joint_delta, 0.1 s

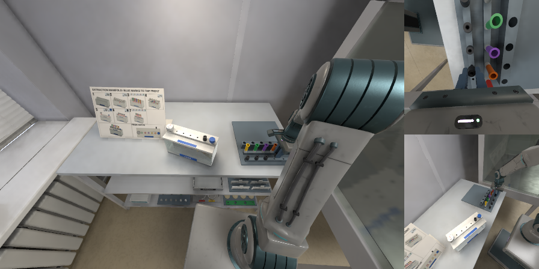R joints 0 18 -23 121 10 43 51, 446 -141 79, 0 0 -100, 99 17 0, 17. Torso joints 480. Base. Camera 1 164 641, 67 12 -74, 17 -98 0

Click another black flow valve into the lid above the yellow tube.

R442441495497463556590483 B500500500
